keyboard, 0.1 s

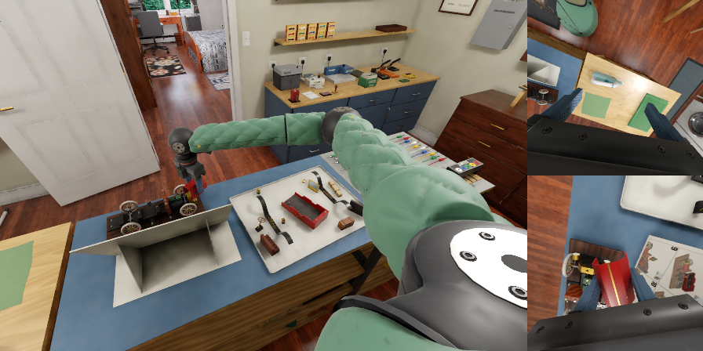R -262 626 642, 0 100 0, 81 -1 -59, 50. L -765 134 -105, 0 100 0, -83 0 -56, 110. Base. Head -34 41. Camera 790, 0 66 75, 100 -1 0

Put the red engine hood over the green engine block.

R> a22 f3 w5 e7 x11
